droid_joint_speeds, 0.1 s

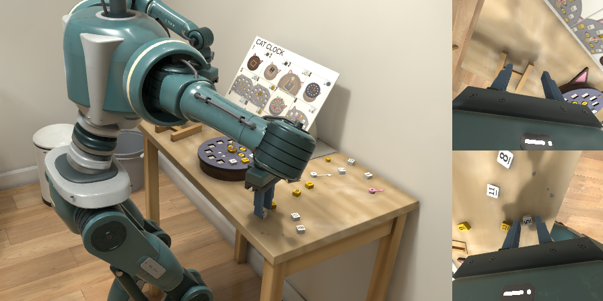R joints 80 82 -111 138 -115 71 -50, 264 -297 809, 0 0 -100, -93 -36 0, 31. L joints 103 55 -116 124 -92 73 -88, 367 214 878, -1 0 -100, 42 -91 0, 60. Torso joints 364. Base. Camera -382 -1105 1519, 48 74 -47, 85 -53 4

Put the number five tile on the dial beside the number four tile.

[-0.07, -0.04, -0.03, -0.06, -0.07, -0.07, 0.01, 0.72, 0.00, -0.01, 0.00, -0.01, 0.00, 0.00, 0.00, 0.46, 0.000, 0.000, 0.000, 0.00]
